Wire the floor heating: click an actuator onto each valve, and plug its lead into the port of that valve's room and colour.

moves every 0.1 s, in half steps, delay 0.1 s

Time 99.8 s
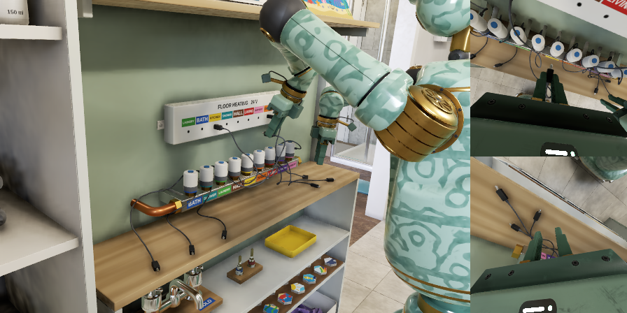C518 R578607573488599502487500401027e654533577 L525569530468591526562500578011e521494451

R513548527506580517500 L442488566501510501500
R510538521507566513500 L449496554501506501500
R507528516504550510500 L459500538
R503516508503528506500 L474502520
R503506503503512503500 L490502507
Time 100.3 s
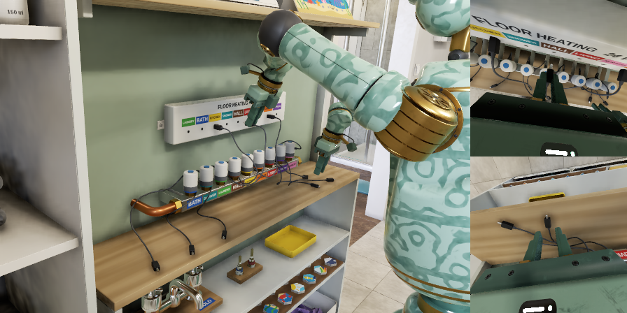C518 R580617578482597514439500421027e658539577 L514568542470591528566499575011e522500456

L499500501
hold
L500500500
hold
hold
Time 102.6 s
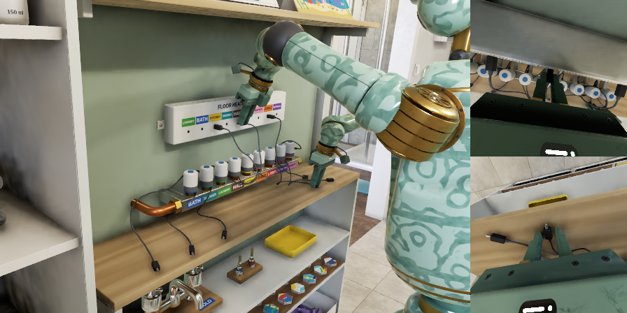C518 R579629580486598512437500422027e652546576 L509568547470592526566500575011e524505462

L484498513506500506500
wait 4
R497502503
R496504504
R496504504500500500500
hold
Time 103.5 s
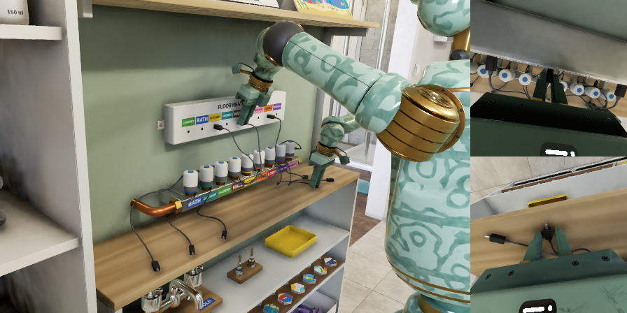C518 R578629580486598512437500422027e651546576 L509568547470592526566500575011e524505462

hold
R497502503500500500489
hold
hold
hold
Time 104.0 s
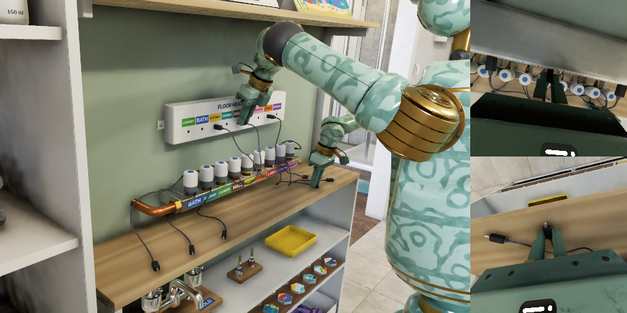C518 R578629580485598512437500422016e651546576 L509568547470592526566500575011e524505462

hold
R499502501500484500500
R499502501500464500500
R499502501499444499500e503486503
R497502503499430499500
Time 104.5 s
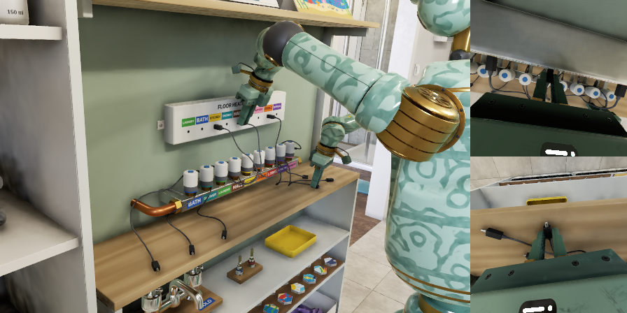C518 R578629580483598508457500409016e652545576 L509568547470592526566500575011e524505462

R497502503500422500500
R499502501500420500500
R497502500501422496500
R499502499503422489500
R499502499504422484500
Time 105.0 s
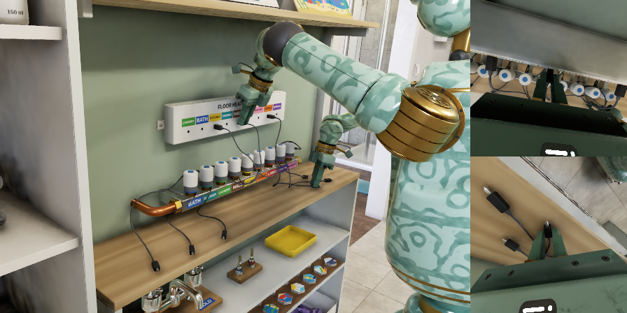C518 R578629579483599497521501402016e652543576 L509568547470592526566500575011e524505462

R499502501507422484500
R500504500516428476500
R500502500528438466500
R499502501541446462500
R499502501547448465500
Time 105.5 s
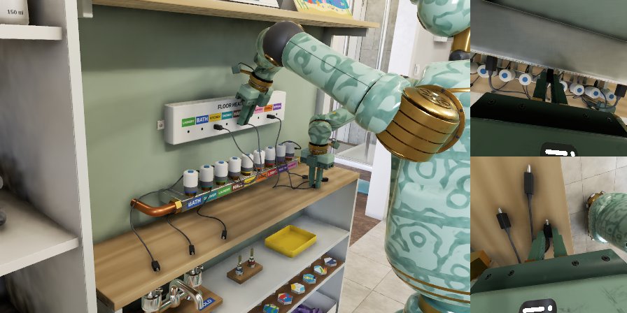C518 R578629579507599509576501435016e638539575 L509568547470592526566500575011e524505462

R499502501541442473500
R500504503531434483500e477488491
R500504503518438493500 L491498508504500504500
R501506501507450499500 L500498500503500503500
R499504501500468500500 L503500497
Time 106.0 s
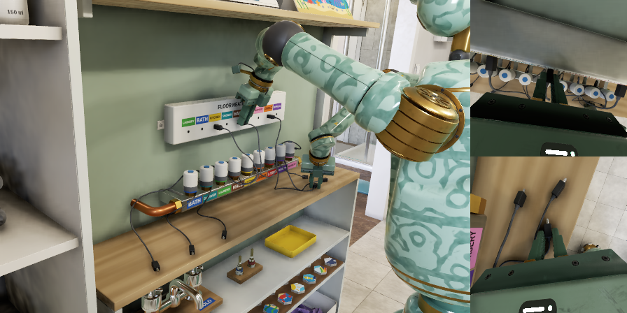C518 R579630579505590542599499489016e628533572 L509568547470592526566500575011e524505461

hold
L503498497500500500500
hold
hold
hold
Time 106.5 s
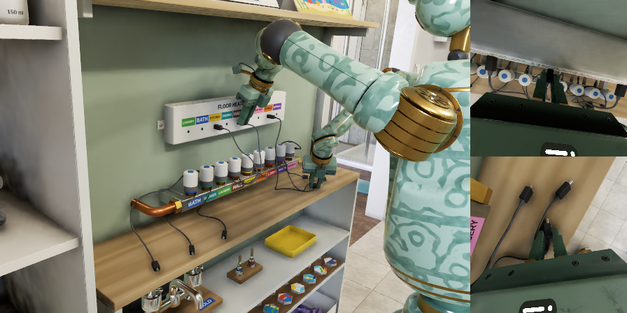C518 R578630579503591542600499495016e629533573 L509568547469591527566500575011e524504461

hold
hold
L503498497
hold
hold
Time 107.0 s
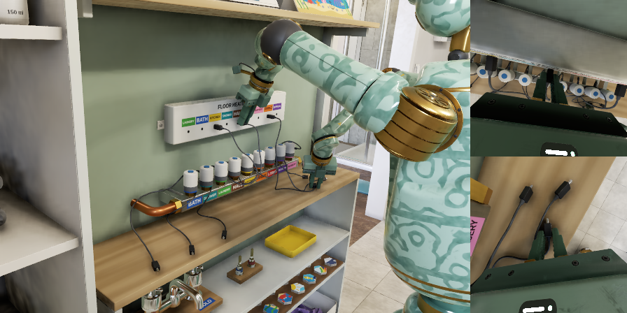C518 R578630579503591542600499495016e629533573 L509568547469591527566500575011e524504461

hold
hold
hold
hold
hold
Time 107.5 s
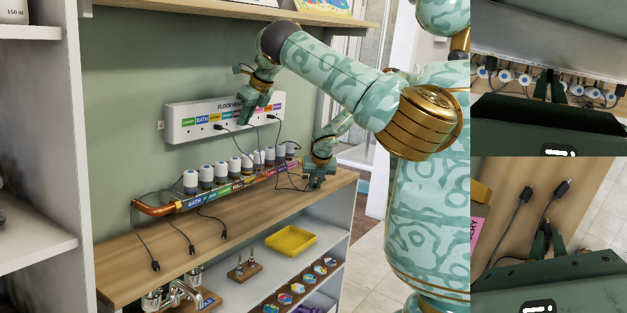C518 R578630579503591542600499495016e629533573 L509568547469591527566500575011e524504461

hold
hold
hold
R501504501500502500492 L503498497499500499516
R501504501500502500492
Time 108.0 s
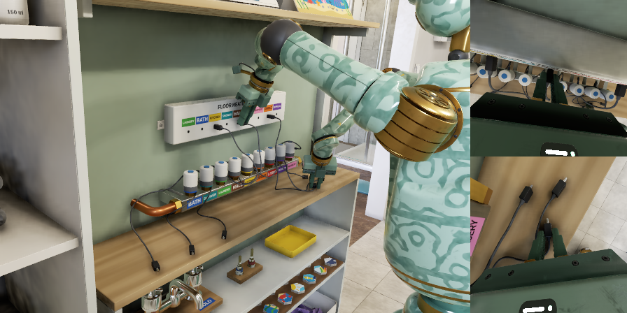C518 R578630579503591542600499495014e629533573 L509568547469591527566500575011e524504461

R501504501500500500494
R501504501500500500494
R501504501500502500494
hold
hold
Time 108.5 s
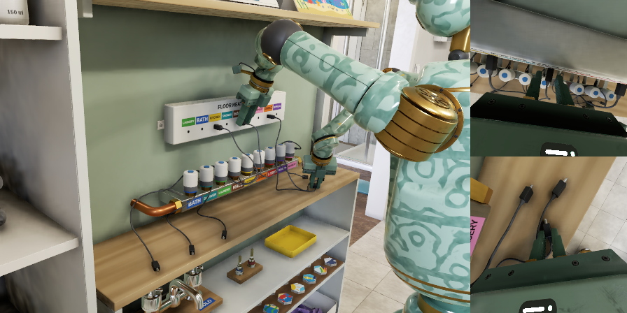C518 R578630579503591542600499495013e629533572 L509568547470592527566500575027e524504461

L511486489
L527468476
L550468456
L569484439
L570506425499490499500
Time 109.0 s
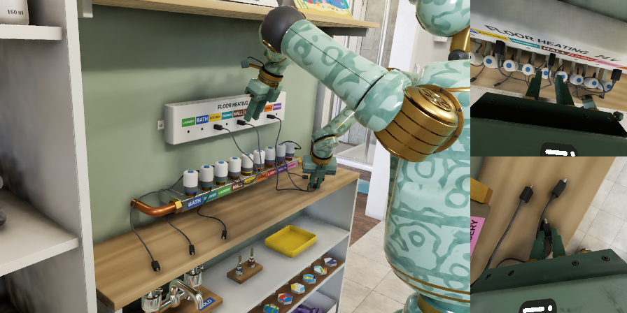C518 R578630579503591542600499495013e629533572 L519562538469591527566500575027e523496453

L560522415494474494500
L531542415492452489500
L500558418493432484500
L478570424493422482500
L468574428494418480500
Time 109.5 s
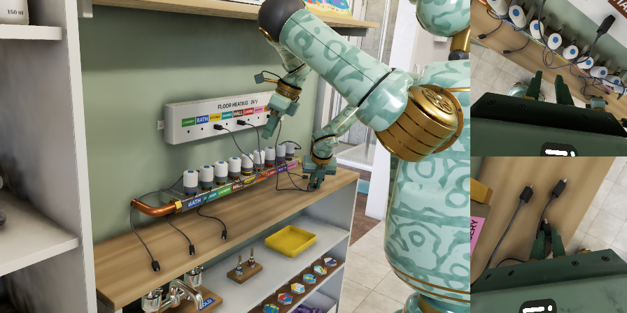C518 R578630579503591542600499495013e628533572 L525572518469595511531499595027e521493448

L465574431497416480500
L463572432501416479500
L461572432504418479500
L458572435507418482500
L456572439510416484500
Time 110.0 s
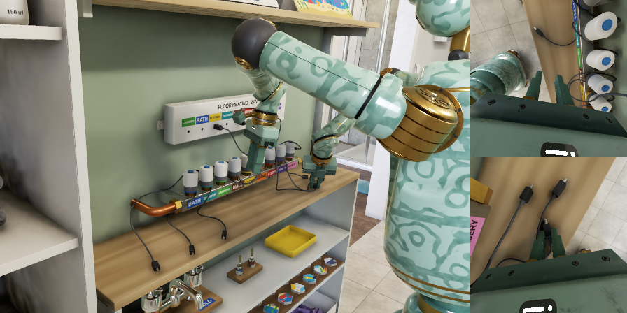C518 R578630579503591542600499495013e629533572 L515592500488599494456500590027e509505440

L455572440513416484500
L452572443516418487500
L449570446517418492500
L456558456514430494500
L469544466511448497500
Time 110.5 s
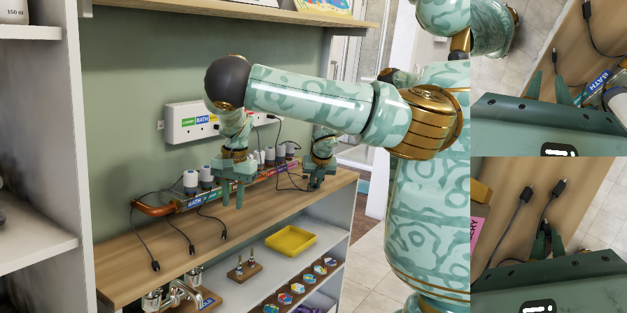C518 R578630579503591542600499495013e629533572 L502611484502600503406501533027e498521420

L482526482507470499500
L493510493503488500500
hold
L500500500500500500500
hold
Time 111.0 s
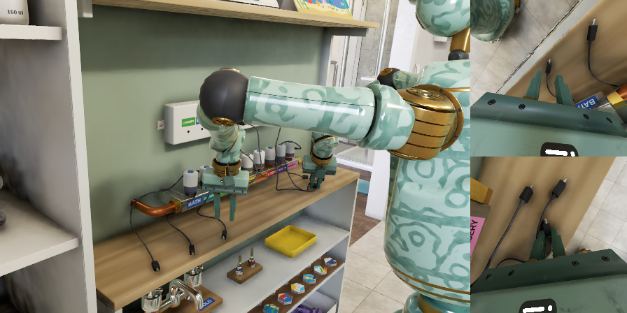C518 R578630579503591542600499495013e629533572 L498616481502600508401500515027e496527413

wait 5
L501498501
hold
hold
L500518503500494500500
L501536504500488500500
L503544506500488500500
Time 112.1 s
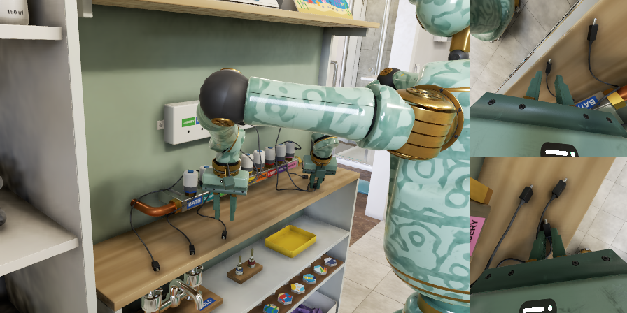C518 R578630579503591542600499495013e629533572 L498619481502600508401501512027e496529414

L501542504501492501500
L501536504
L500528503
L500516503
hold
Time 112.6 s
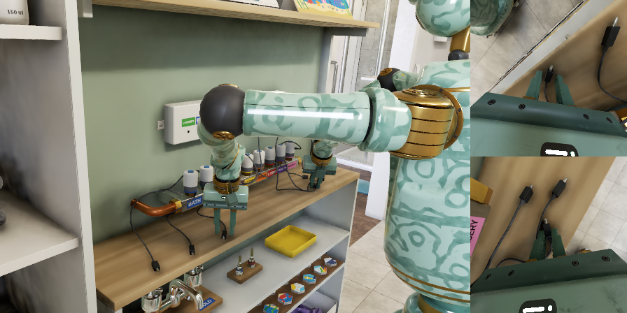C518 R578630579503591542600499495013e629533572 L499628482501600508400500507027e496534417

hold
hold
L500498500500500500489
hold
hold
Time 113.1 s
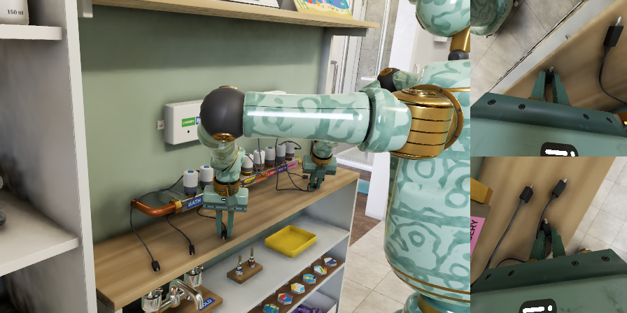C518 R578630579503591542600499495013e629533572 L499629483501600509400500507016e496535417

hold
L501500499500510500500
L501500499500526500500
L501498499496544501500
L501498501489558503500
L501500501476560510500
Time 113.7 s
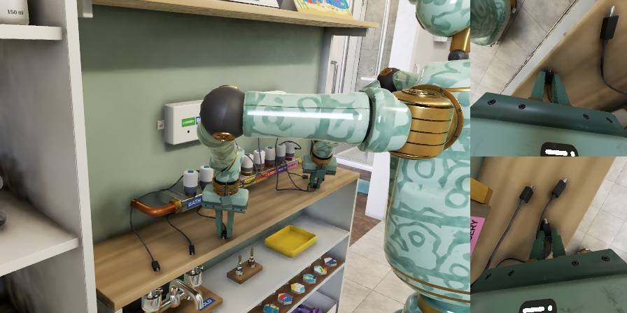C518 R578630579503591542600499495013e629533572 L499629482502600506405500530016e497533419

L501502499462552521500e517490579
L503500500456548530500e524498586
L503500500459548532500e528502585
L501500499469552531500e521508558
L501500499480560523500e510508524
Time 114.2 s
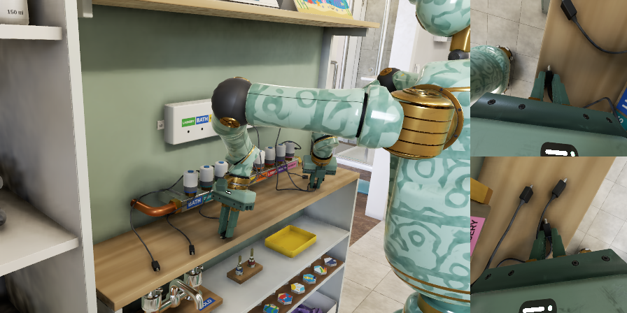C518 R578630579503591542600499495013e629533572 L499629482480596479427500569016e501532437

L501502499490558513500
L501502499497546506500
L503502500500530500500
L500500500500514500500
L500500500
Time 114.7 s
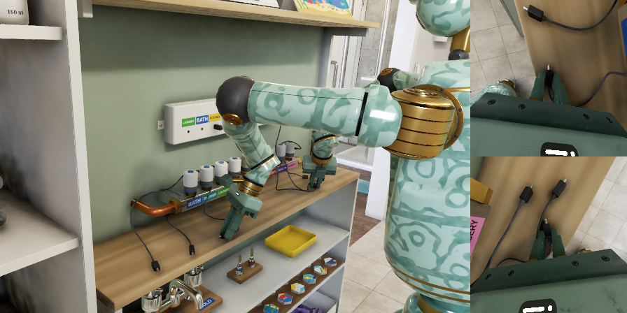C518 R578630579503591542600499495013e629533572 L499629482461591485465500594016e502532439

hold
hold
hold
L500500500500500500492
L500500500500500500492
L500500500500500500494
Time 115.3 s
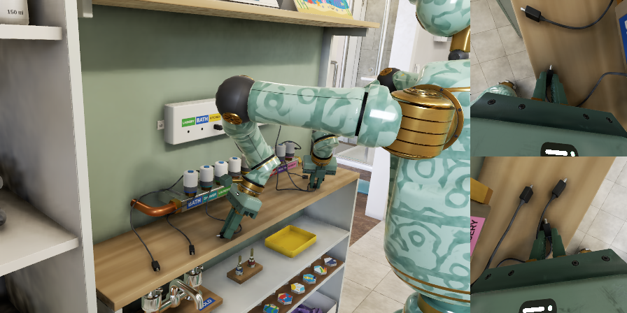C518 R578630579503591542600499495013e629533572 L499629482460590485466500594011e502532439

L500500500500498500494
R500494497500498500500 L501492499500502500495
R497470489500488500500 L504472499500514500500
R492440477499476501500 L507448496500526500500
R486418466500468500500 L509426494500534500500
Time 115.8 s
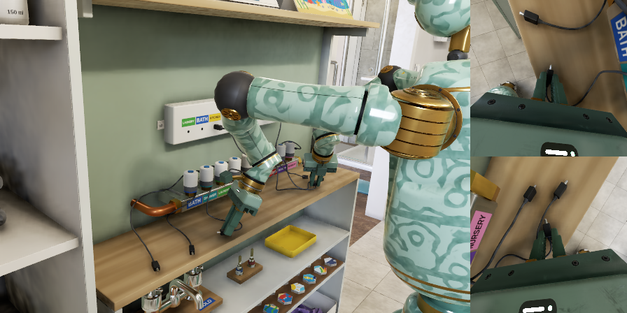C518 R577623577499591542600499504013e631528573 L500624482459591489475500597011e501527436

R475412457500466500500 L509414494500540500500
R465414453500468500500 L506412497500542500500
R459418450500468500500e497468492 L503412500499540499500e500442446
R458418449500468500500e489448483 L504410501499540499500e499458436
R458420449500470500500 L503410503500540500500
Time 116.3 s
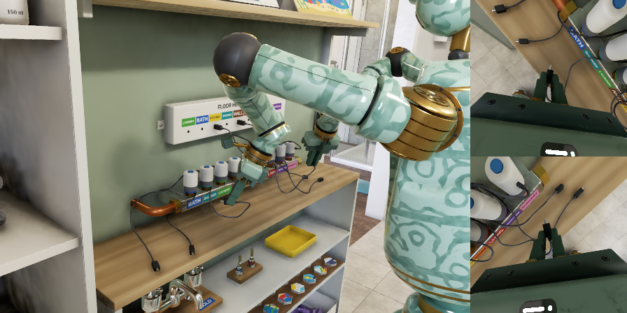C518 R569603566487591540595499532013e632516571 L501603481458591504509500600011e501512426

R455420446500470500500 L501410501500540500500
R453420448499470499500 L499410507500540500500e509464441
R452422452499470499500 L496412513500542500500e506480441
R446424455500470500500 L484418521500540500500e507482453
R435430460500472500500 L469428531500536500500e507486473
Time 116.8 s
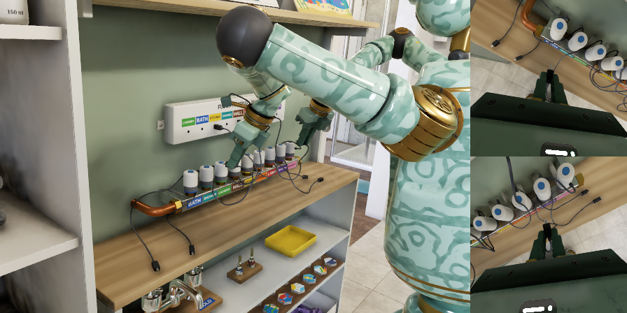C518 R555579551476591534580499560013e626500563 L500577484464591521549500587011e503501407

R424438469500474500500 L456442544501530501500
R412454483499478501500 L446462554500522503500
R405468498500482503500 L439478558499516501500
R407480514500486503500 L440490556500510500500
R418490522501492501500 L449496548501506501500
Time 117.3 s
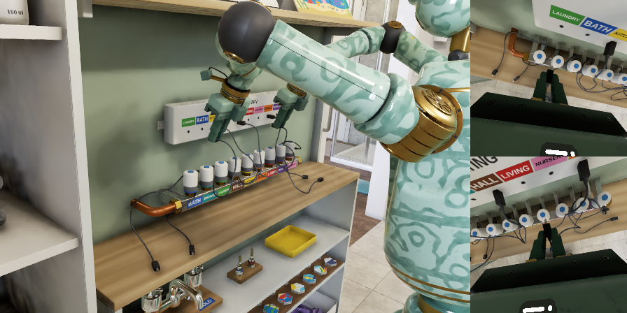C518 R534568548470591529568499573013e617498557 L487567496468591526564500576011e503501410

R441496528501496501500 L462500535501504501500
R463500525 L473500524
R483502517 L487500513
L497500503
hold
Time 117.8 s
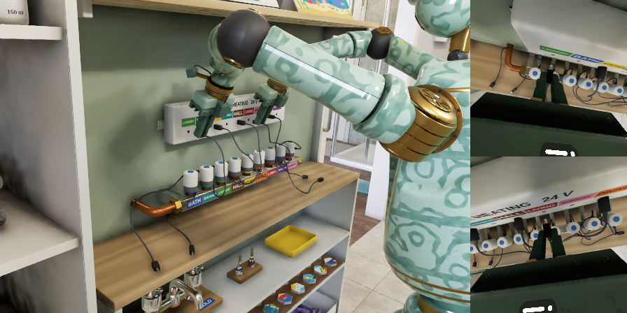C518 R522568553469591529566499575013e608503553 L479567504469591528566500575011e503503417

R501498501
hold
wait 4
R501498499
R504496496
hold
